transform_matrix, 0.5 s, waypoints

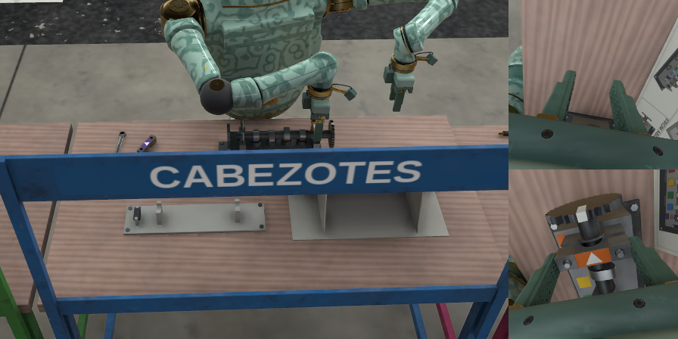R 365 64 135, -1 -1 -100, 96 -29 -1, 79. L 390 293 187, -1 -1 -100, 96 -28 0, 41. Base. Camera 1639 -571 1359, -67 24 -70, 32 95 1
right matrix: 0.289 0.957 -0.012 0.365 0.957 -0.289 -0.006 0.064 -0.009 -0.010 -1.000 0.135; gripper: 0.079
left matrix: 0.284 0.959 -0.006 0.390 0.959 -0.284 -0.006 0.293 -0.007 -0.004 -1.000 0.187; gripper: 0.041
base: 0.000 0.000 0.000

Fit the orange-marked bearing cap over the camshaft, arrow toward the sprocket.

right matrix: 0.289 0.957 -0.011 0.366 0.957 -0.289 -0.005 0.064 -0.008 -0.009 -1.000 0.126; gripper: 0.091
